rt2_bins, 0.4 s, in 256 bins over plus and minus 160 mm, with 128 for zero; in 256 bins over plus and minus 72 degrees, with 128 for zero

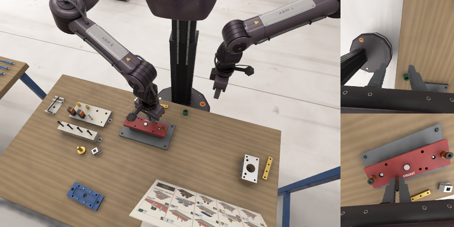R 484 -57 106, 0 0 -100, -39 -92 0, 7. L 340 204 172, 0 0 -100, 99 -14 0, 46. Base. Camera 858 110 857, -48 -11 -87, -17 98 -3

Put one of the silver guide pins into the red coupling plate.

0 128 127 120 128 128 128 255 128 128 128 128 128 128 149 128 128 128
